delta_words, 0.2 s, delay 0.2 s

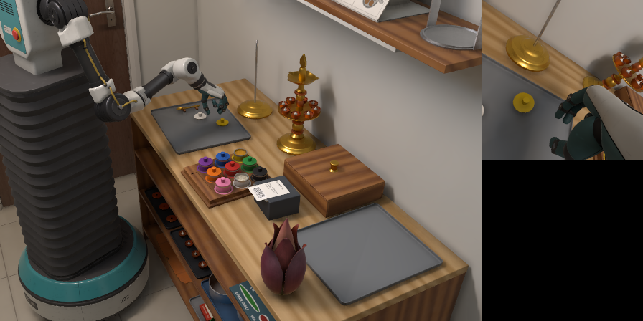R -89 1026 1875, 0 100 0, 96 0 28, 29, tips 15 25 124, 24 69 125, 6 68 125, -10 40 66, -21 40 59. Base. Camera 1924, 1 56 83, 100 -2 0

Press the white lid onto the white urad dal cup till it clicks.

R left 47 down 11 away 94 ccw 13 open 1i500501500m500500500r500500500l500500500 B500500500
